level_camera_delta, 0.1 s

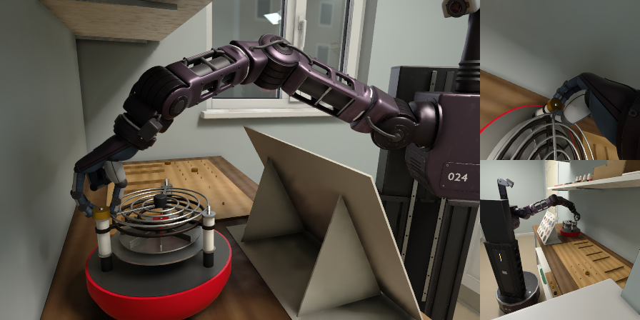R -209 199 448, 0 100 -5, -99 0 -10, 18, tips 11 23 104, 20 55 105, 4 53 104, -8 36 47, -18 35 43. Base. Camera 375, 1 25 97, 100 -2 0

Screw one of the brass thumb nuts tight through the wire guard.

R500500498500500500504t500497500i500503500m500503500r500500500l500500500 B500500500
